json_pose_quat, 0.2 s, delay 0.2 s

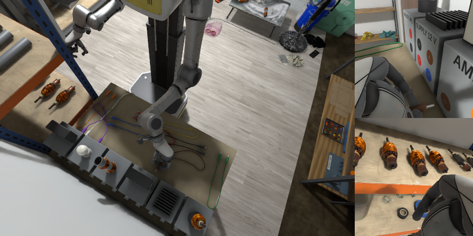R 327 -329 847, 12 17 -98, 82 -57 0, 13, tips 16 30 122, 18 72 124, 7 47 80, -11 44 71. L 640 409 835, 53 0 -85, -1 -100 -1, 0, tips 18 -40 122, 20 -61 123, 7 -49 67, -11 -47 60. Base. Camera 739 484 1720, -38 -13 -92, -49 87 8
{"right": {"position": [0.327, -0.329, 0.847], "rotation": [0.047, -0.881, -0.462, -0.093], "gripper": 0.013, "thumb": [0.016, 0.030, 0.122], "index": [0.018, 0.072, 0.124], "middle": [0.007, 0.047, 0.080], "ring": [-0.011, 0.044, 0.071]}, "left": {"position": [0.640, 0.409, 0.835], "rotation": [0.002, -0.961, 0.005, -0.278], "gripper": 0.000, "thumb": [0.018, -0.040, 0.122], "index": [0.020, -0.061, 0.123], "middle": [0.007, -0.049, 0.067], "ring": [-0.011, -0.047, 0.060]}, "base": [0.000, 0.000, 0.000]}

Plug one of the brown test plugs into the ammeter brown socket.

{"right": {"gripper": 0.014, "thumb": [0.017, 0.029, 0.122], "middle": [0.007, 0.047, 0.079], "ring": [-0.011, 0.044, 0.070]}, "left": {"position": [0.649, 0.408, 0.828], "rotation": [0.003, -0.961, 0.003, -0.277], "thumb": [0.019, -0.054, 0.116], "index": [0.021, -0.047, 0.116], "middle": [0.007, -0.048, 0.068]}}
